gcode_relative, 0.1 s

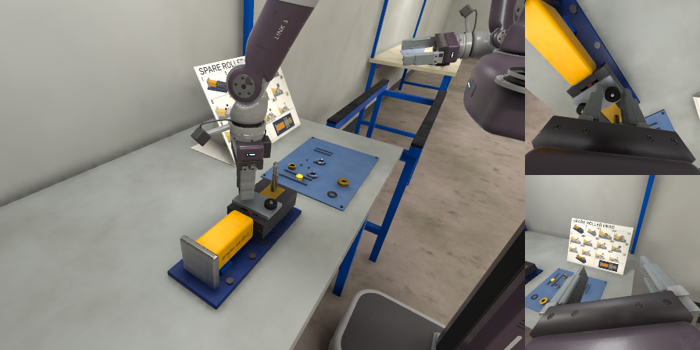R 325 -223 317, 94 26 -22, 31 -92 25, 94. L 466 367 93, 0 0 -100, 72 -69 0, 34. Base. Camera 174 766 448, 45 -71 -54, -82 -56 6

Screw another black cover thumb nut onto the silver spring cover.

T2 G91 G1 X-0.3 Y-0.4 Z0.1 A0.0 B0.0 C11.6 S40.6
